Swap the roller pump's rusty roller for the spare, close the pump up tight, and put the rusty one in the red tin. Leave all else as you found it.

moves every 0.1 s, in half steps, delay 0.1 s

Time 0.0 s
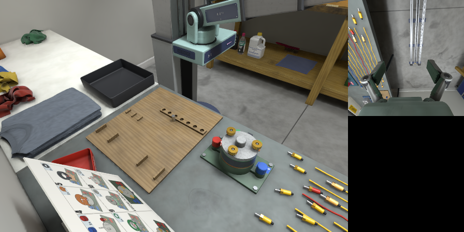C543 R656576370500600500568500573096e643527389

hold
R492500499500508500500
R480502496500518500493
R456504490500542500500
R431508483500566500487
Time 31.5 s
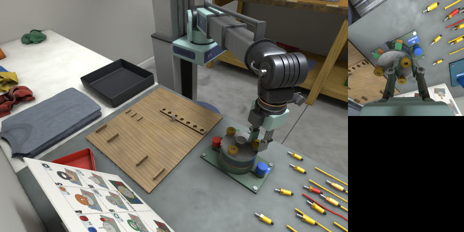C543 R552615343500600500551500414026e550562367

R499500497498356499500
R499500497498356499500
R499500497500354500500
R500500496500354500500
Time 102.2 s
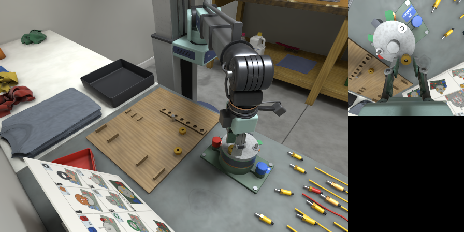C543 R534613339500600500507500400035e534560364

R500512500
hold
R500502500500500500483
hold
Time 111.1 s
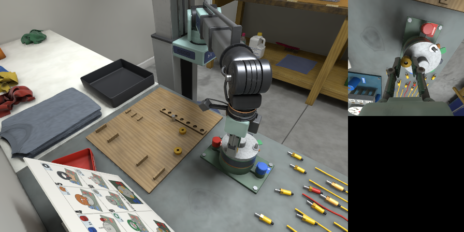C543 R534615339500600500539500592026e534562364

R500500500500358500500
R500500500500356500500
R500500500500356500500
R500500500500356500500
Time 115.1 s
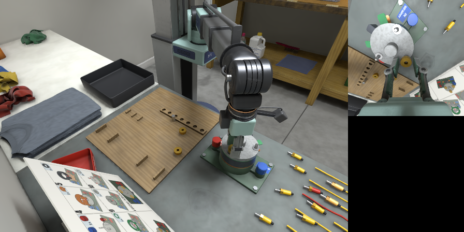C543 R534615339500600500498500400035e534562364

hold
hold
R500500500500500500500
hold
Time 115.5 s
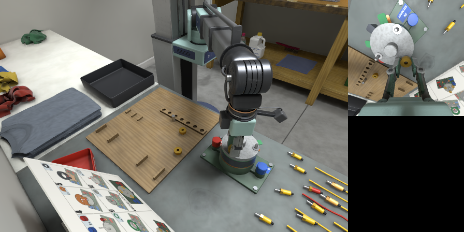C543 R534615339500600500499500400026e534562364

hold
R500500500500454500500
R500500500500410500500
R500500500500372500500
R500500500500362500500
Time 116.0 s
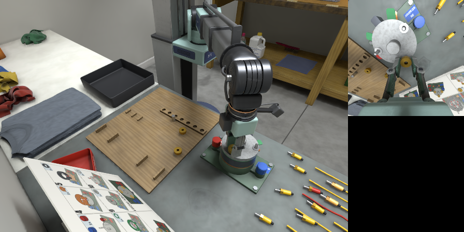C543 R534615339500600500528500404026e534562364

R500500500500358500500
R500500500500358500500
R500500500500358500500
R500500500500358500500
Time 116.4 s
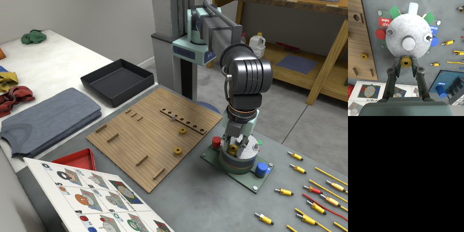C543 R534615339500600500589500455026e535562364

R500500500502358501500
R500500500502358501500
R499500502502358501500
R499500502500358500500
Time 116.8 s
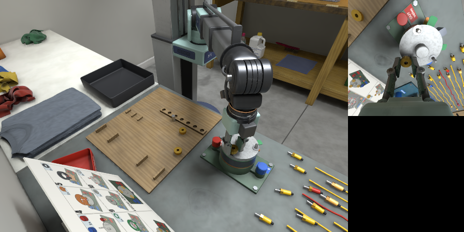C543 R534615339500600500594500534026e535562364

R499500502500358500500
R500500500502356501500
R500500500502356501500
R500500500502358501500
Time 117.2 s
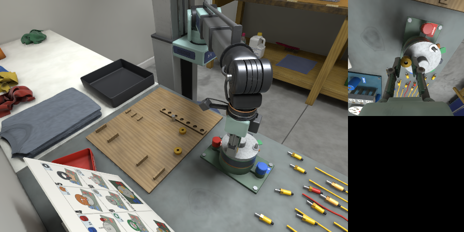C543 R534615339500600500539500592026e535562364

R500500500500358500500
R500500500501358498500
R500500500503358499500
R500500500502358501500
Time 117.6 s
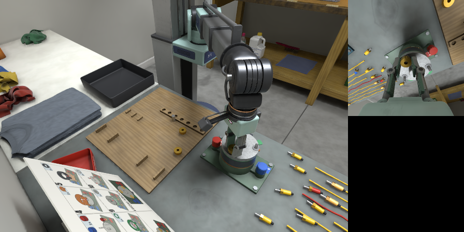C543 R534615339500600500459500591026e535562364

R500500500500358500500
R500500500500364500510
R500500500500402500509
hold
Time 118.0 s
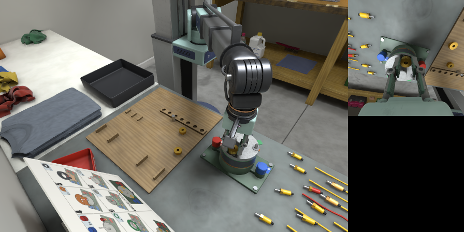C543 R534615339500600500406500535026e534562364

hold
hold
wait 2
R500498500
R500496500500506500500
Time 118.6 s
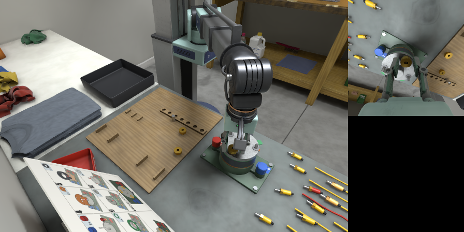C543 R534615339500600500402500521035e535562364

R500496500500544500500
R500494500500588500500
R500494500500624500500
R500494500500638500500
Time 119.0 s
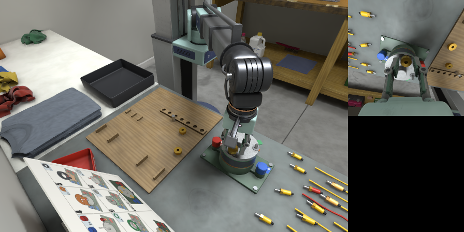C543 R534614339500600500413500549035e535561364

R500494500500642500500
R500494500500642500500
R500494500500642500500
R500494500500642500500
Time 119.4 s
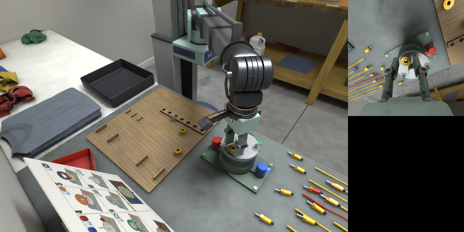C543 R534613339500600500475500597035e535560364

R500496500500642500500
R500498500500642500500
R500500500500642500500
R500500500500642500500
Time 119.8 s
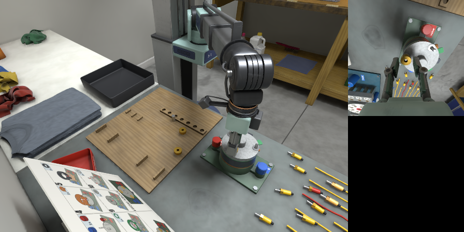C543 R534612339500600500554500584035e534560364

R500500500500642500500
R500500500500642500500
R500500500500642500500
R500500500500642500500
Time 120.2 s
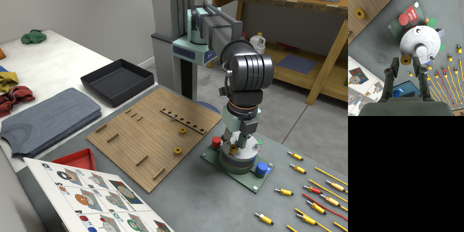C543 R534612339500600500598500518035e534560364

R500500500500642500500
R500500500500644500500
R500500500500644500500
R500500500500642500500
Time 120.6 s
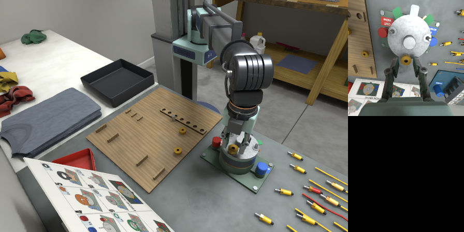C543 R534612339500600500580500440035e534560364

R500500500500642500500
R500502500500634500500
R500508500500596500500
R500516500500552500500
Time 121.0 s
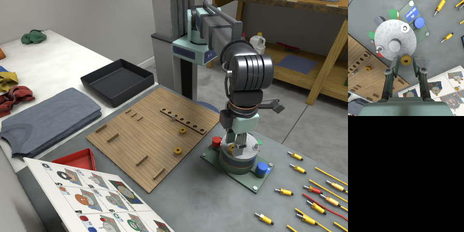C543 R534613339500600500513500401035e534560364

R500516500
hold
hold
R500500500500500500483
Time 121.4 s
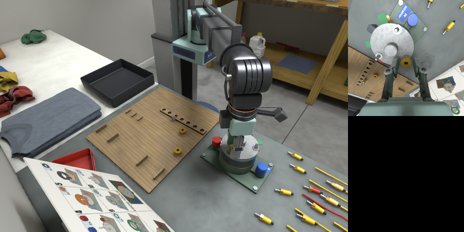C543 R534615339500600500499500400035e534562364

hold
hold
hold
hold
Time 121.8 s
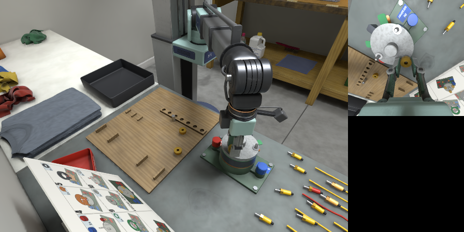C543 R534615339500600500499500400026e534562364

hold
R500500500500454500500
R500500500500410500500
R500500500500374500500
R500498500500362500500
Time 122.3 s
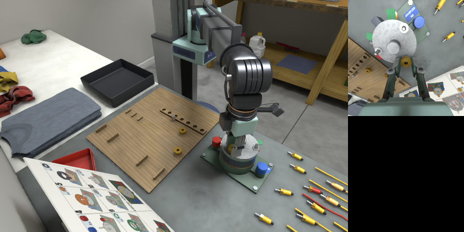C543 R534615339500600500528500404026e534562364

R500498500500358500500
R500498500500358500500
R500498500500358500500
R500498500500358500500
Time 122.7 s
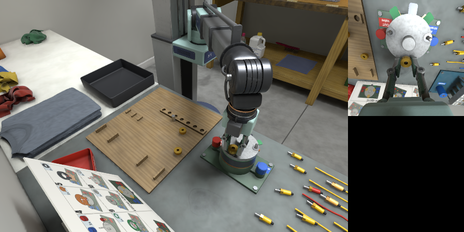C543 R534615339500600500589500454026e534562364

R500498500500358500500
R500496500500358500500
R500496500500358500500
R500496500500356500500
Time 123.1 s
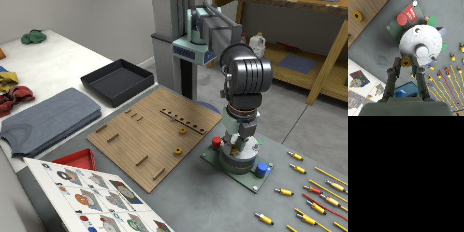C543 R534615339500600500594500533026e534562364

R500496500500356500500
R500496500500358500500
R500496500500358500500
R500496500500358500500
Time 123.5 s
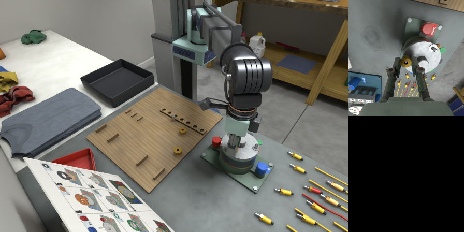C543 R534615339500600500539500592026e534562364

R500494500500358500500
R500494500500358500500
R500496500502358501500
R500500500502358501500
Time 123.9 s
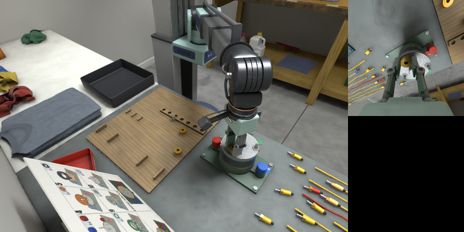C543 R534614339500600500460500592026e534561364

R500500500500358500500
R499500502500364500500
R499500502500402500500
hold
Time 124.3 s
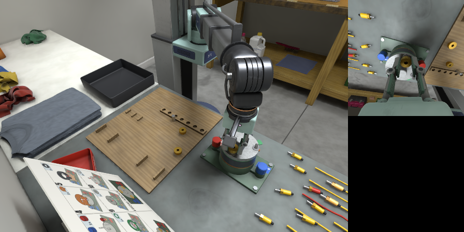C543 R534614339500600500406500535026e535561364

hold
hold
hold
hold
R500484500
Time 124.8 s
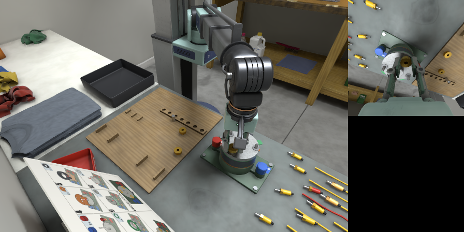C543 R534614339499600500402499521026e535561364

R500468500
R499452502500510500500
R492448508500526500500
R474456524500556500500
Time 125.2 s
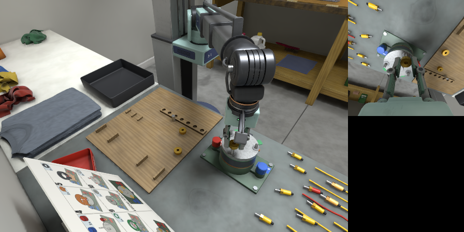C543 R534609339499600500403499524026e535557364

R454470541500586500500
R435484559500606500500
R427494567500616500500
R427502568500618500500
